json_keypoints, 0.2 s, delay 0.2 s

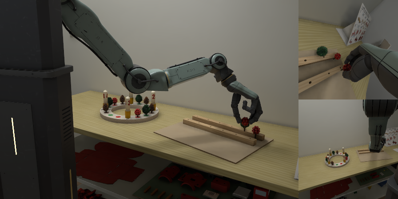R 407 -633 109, -17 -6 -98, 11 -99 4, 25, tips 20 34 149, 31 78 150, 8 79 150, -13 50 68. Base. Camera -813 -559 506, 93 26 -26, 27 -96 1
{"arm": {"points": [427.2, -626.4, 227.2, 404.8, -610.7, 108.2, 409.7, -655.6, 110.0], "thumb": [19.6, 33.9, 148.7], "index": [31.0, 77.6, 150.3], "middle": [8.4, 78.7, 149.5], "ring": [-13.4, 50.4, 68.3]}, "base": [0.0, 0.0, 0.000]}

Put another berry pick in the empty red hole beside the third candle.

{"arm": {"points": [443.0, -535.5, 245.8, 419.4, -532.4, 127.3, 430.4, -560.8, 128.2], "thumb": [20.4, 43.7, 146.4], "index": [30.2, 71.7, 148.9], "middle": [8.3, 74.7, 148.0], "ring": [-13.4, 50.5, 68.0]}}
